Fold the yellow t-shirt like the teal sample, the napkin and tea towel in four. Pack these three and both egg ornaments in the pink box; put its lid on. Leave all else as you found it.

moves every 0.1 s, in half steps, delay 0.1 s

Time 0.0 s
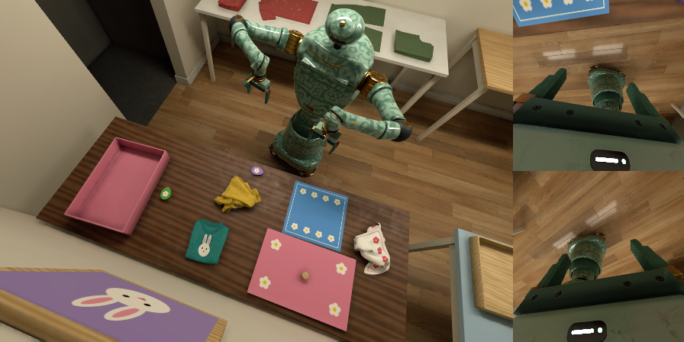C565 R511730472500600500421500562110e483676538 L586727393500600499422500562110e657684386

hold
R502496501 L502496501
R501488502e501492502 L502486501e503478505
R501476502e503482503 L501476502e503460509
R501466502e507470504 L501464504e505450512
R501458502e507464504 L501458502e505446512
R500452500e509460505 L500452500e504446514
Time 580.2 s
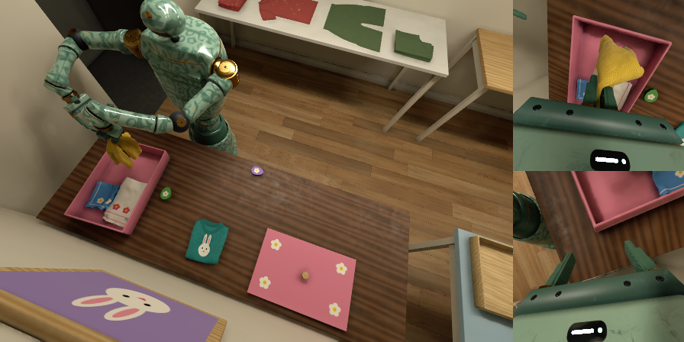C565 R303738430536589472456490411090e285688518 L345718389475597507593526474008e422695401

L450510514503500511500e477496522
L457510512503500511500e479500521
L461512511503500511500e487500515
L465514510503500511500e494498506
L470514508501500511500e499500504
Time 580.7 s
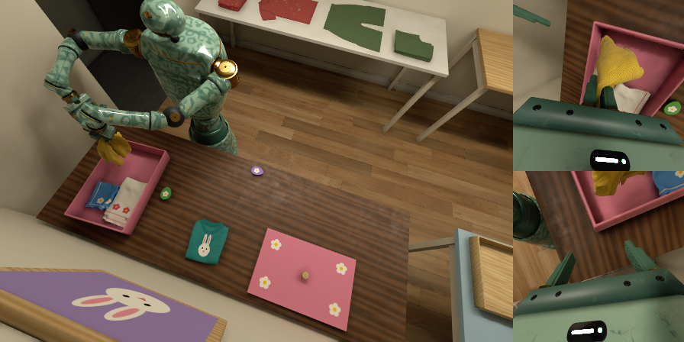C565 R303738430536589472456490411090e285688518 L332721393466594510590535475008e417694406

L475516507501500511500e496508505
L477516508501500509500
L479520508501500509500
L481520507501500509500
L484522505501500509500
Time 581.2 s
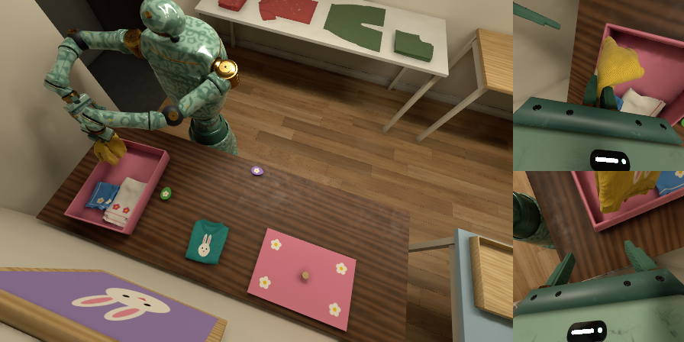C565 R303738430536589472456490411090e285688518 L325726395458590512587543475008e415695408

L486520504501500509500
L491518503502500507500
L493516502502500507500
L495516503502500507500
L497514503502500507500
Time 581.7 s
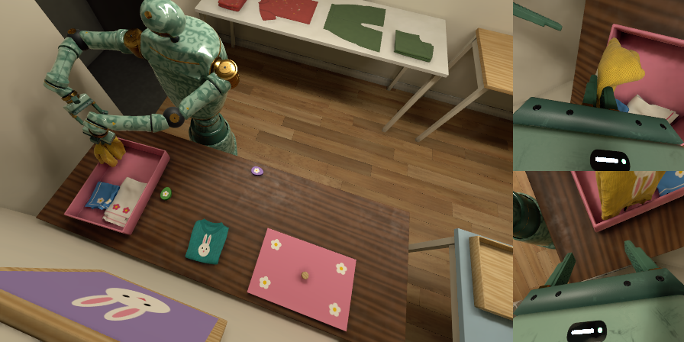C565 R303738430536589472456490411090e285688518 L321732395452587513584550476008e415699409

L498512501502500507500
L500512500502500507500
L502512501
L504514501501500504500
L509514499
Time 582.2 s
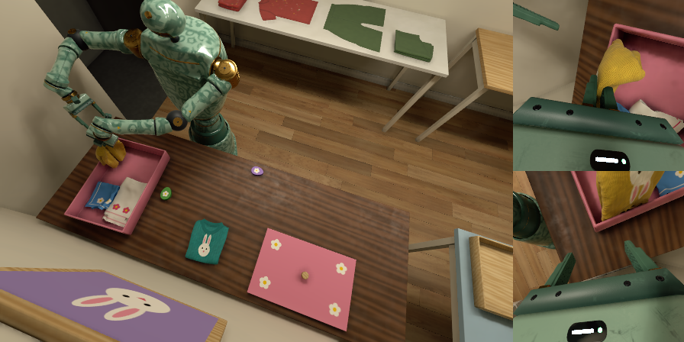C565 R303738430536589472456490411090e285688518 L321736396448584515581554477008e418704409

L516514496
L520514496501500502500
L520514496
L520514496
L520516496
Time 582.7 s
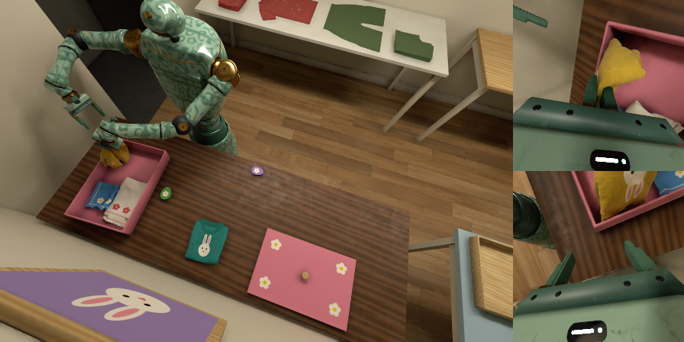C565 R303738430536589472456490411090e285688518 L325740395446583515579556478008e422710407

L523518494
L525518493
L525516495
L525518495
L527518494
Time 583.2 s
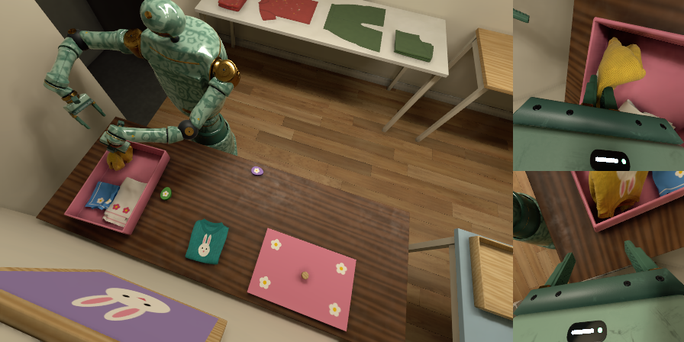C565 R303738430536589472456490411090e285688518 L330744393446583515580556478008e428715404

L527520494
L525518493
L525518495
L527518494
L526518496501500498500
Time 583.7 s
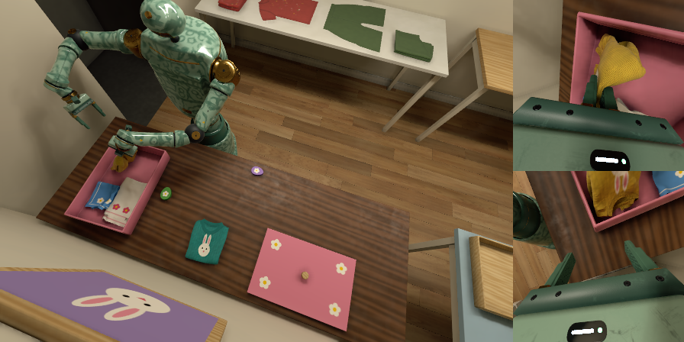C565 R303738430536589472456490411090e285688518 L337750391446583515579556478008e435721403

L525518493
L525518495499500498500
L525518493
L525518493
L525518493501502498500
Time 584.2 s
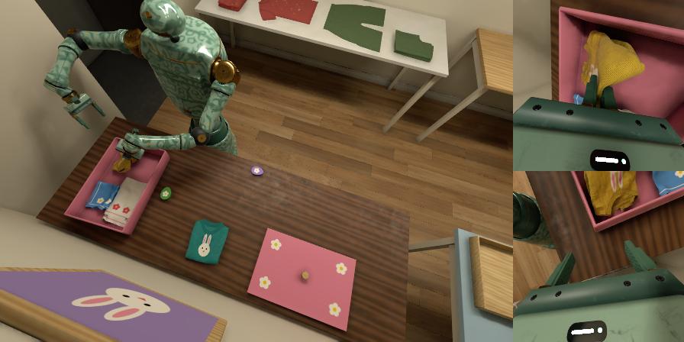C565 R303738430536589472456490411090e285688518 L343754389447583515580555478008e441725402

L525518495499502498500
L525518495499500498500
L525518495
L516512496501500498500
hold
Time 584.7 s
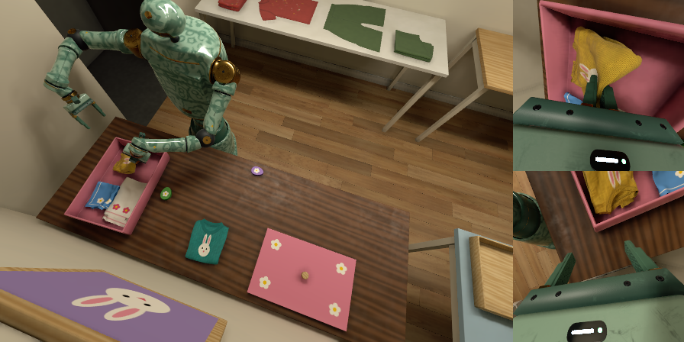C565 R303738430536589472456490411090e285688518 L350760387448584514581554477008e446728401

hold
hold
hold
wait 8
L511504499499500498500
L520512496497500495500
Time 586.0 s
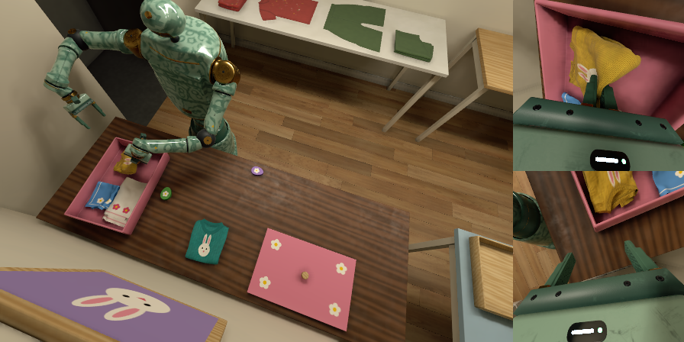C565 R303738430536589472456490411090e285688518 L351761387449585515582553477008e447728401

L525516495498500493500
L523514494498500493500
L520514496498500493500
L520514496498500493500
L518514497499500491500
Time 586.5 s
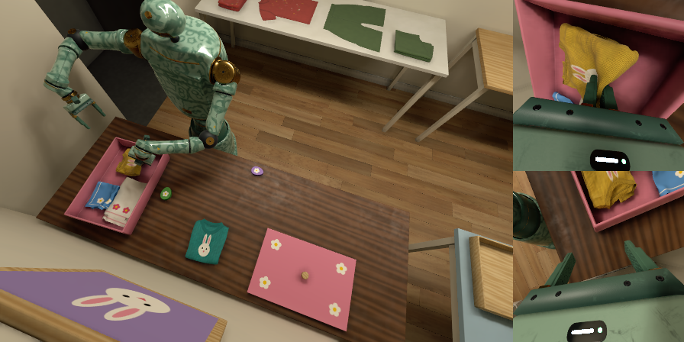C565 R303738430536589472456490411090e285688518 L356764386454588513584548476008e450729401

L518514497499500491500
L516514496497500491500
L516514496497500491500
L516512496497500491500
L516512496499500491500
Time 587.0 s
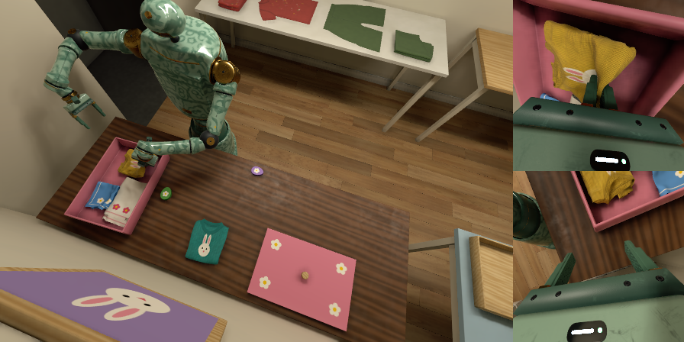C565 R303738430536589472456490411090e285688518 L360768385461591511588541475008e451729400

L513512498499500491500
L513512500497500491500
hold
hold
hold
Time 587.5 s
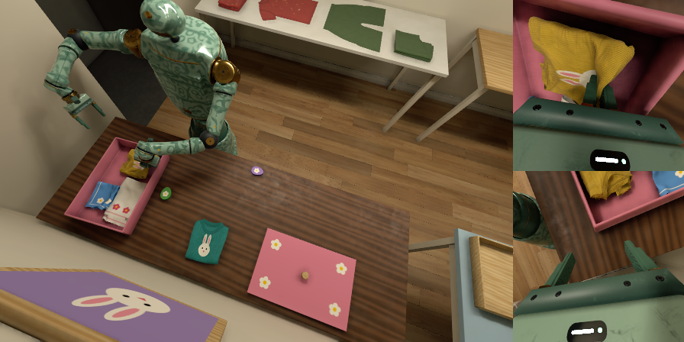C565 R303738430536589472456490411090e285688518 L364771384468594509591534475008e451728400

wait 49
L496488501503500505500
L489476503503500511500
L484468504504500514500
L482468505504500514500
L480470504504502514500
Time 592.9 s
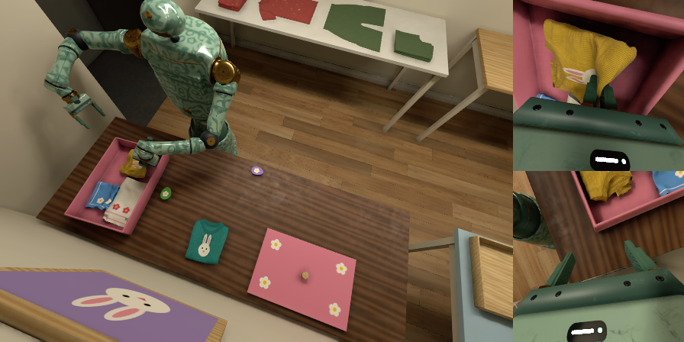C565 R303738430536589472456490411090e285688518 L362767384462592511588540475008e451728399

L477470506504500516500
L475466507505500518500
L473466506506500521500
L469464505506500523500
L464464508505500525500
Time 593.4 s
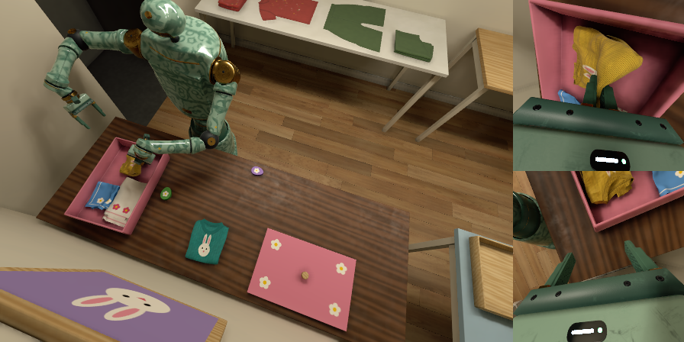C565 R303738430536589472456490411090e285688518 L355759386448584515581554477008e451728400

L464464508505500525500
L466466508508500523500
L470470508506500521500
L473472506504500520500
L477474506505500518500
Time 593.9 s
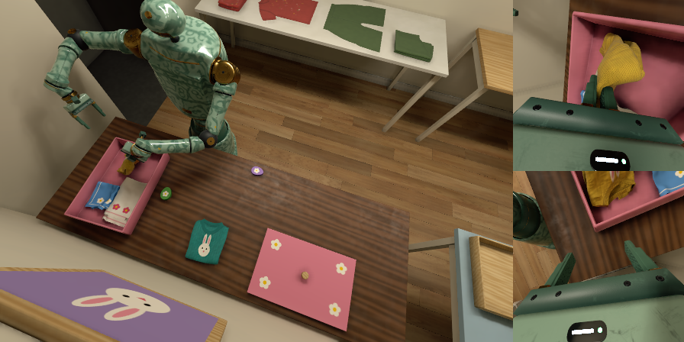C565 R303738430536589472456490411090e285688518 L346750388432571520568571481008e449730402

L479474506505498516500
L481478507504498516500
L482480505502500513500
L489488503501500509500
hold
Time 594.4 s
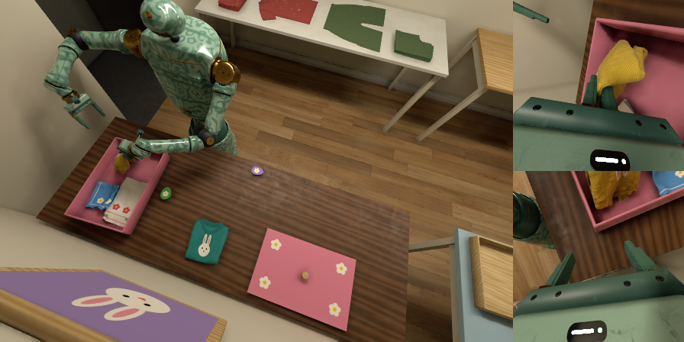C565 R303738430536589472456490411090e285688518 L340744389423560522557580484008e447732404

L501498502
hold
hold
hold
hold
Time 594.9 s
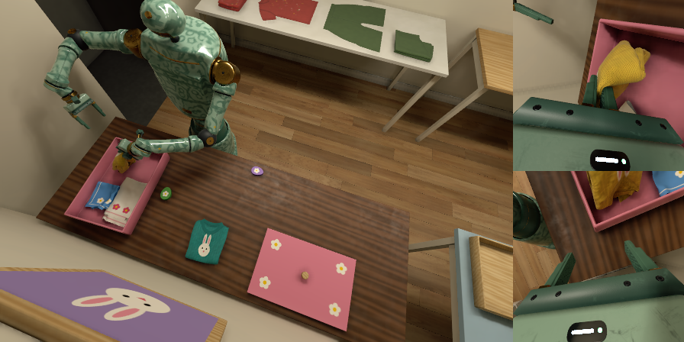C565 R303738430536589472456490411090e285688518 L340744389422558522556581484008e447732405

hold
hold
hold
hold
L500498500
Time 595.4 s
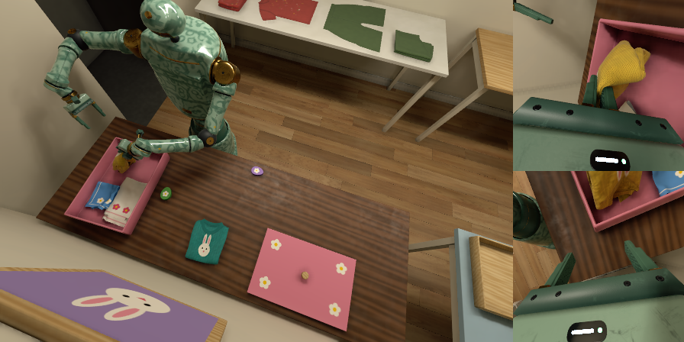C565 R303738430536589472456490411090e285688518 L340744389422558522556581484008e447732405

hold
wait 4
L498488501501500498500
L495478503499500496500
L494472505498500493500
L495472503498500493500
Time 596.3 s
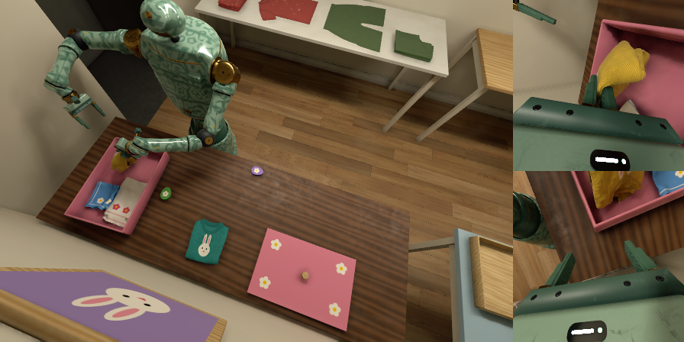C565 R303738430536589472456490411090e285688518 L339741389423560522558580484008e446730404

L494470500498500493500
L494472500498500493500
L496470501498500493500
L496468501498498493500
L496468499499496491500
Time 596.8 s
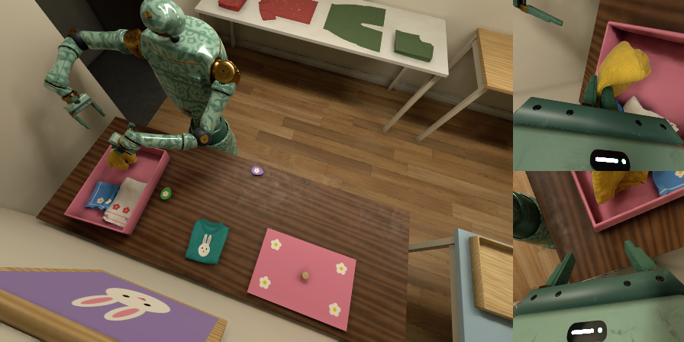C565 R303738430536589472456490411090e285688518 L337733389427566520563575482008e442724400

L497468497497492489500
L495466494498490487500
L495464494498488487500
L495464494498488487500
L496464493498490487500
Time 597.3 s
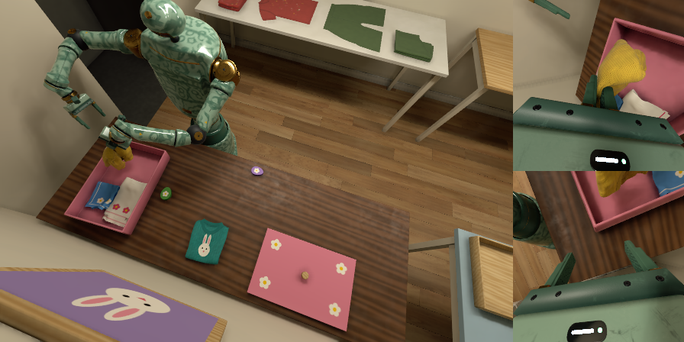C565 R303738430536589472456490411090e285688518 L336725388433574513572568487008e438714397

L496464493498490487500
L497462491498488487500
L495460490497488489500
L497462491497490489500
L499476496
